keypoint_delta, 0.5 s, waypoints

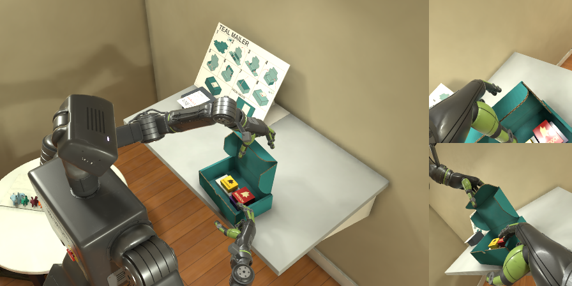R 33 1170 858, -56 16 81, 79 -18 59, 75, tips 15 2 124, 24 91 125, 6 92 125, -9 40 66, -22 39 59. L 122 1026 1012, 1 100 1, -90 2 -43, 96, tips 15 9 124, 24 -102 125, 6 -103 125, -10 -40 66, -21 -39 59. Base. Camera 2047, -1 70 71, 100 1 0

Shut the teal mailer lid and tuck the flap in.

R501507499502497502496504497t500500500i500500501m494497501r500500500l500500500 L469514476469480488461515478t500501500r500500500l500500500 B500500500
